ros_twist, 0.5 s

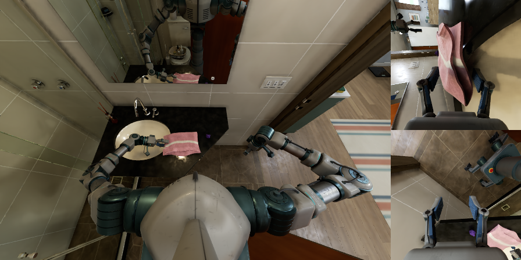R 325 -335 991, 0 -1 -100, -69 73 0, 58. L 410 210 880, 0 -94 -34, 0 34 -94, 72. Base. Head 0 62. Camera 51 0 1771, 47 0 -88, 0 -100 0

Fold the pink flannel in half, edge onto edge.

right_twist: {linear: {x: 0.000, y: 0.000, z: 0.000}, angular: {x: 0.00, y: 0.00, z: 0.00}}
right_gripper: {position: 0.058}
left_twist: {linear: {x: 0.000, y: 0.011, z: 0.015}, angular: {x: 0.00, y: -0.01, z: 0.00}}
left_gripper: {position: 0.031}
cmd_vel: {linear: {x: 0.000, y: 0.000}, angular: {z: 0.000}}
head: {pan: 0.00, tilt: 0.00}
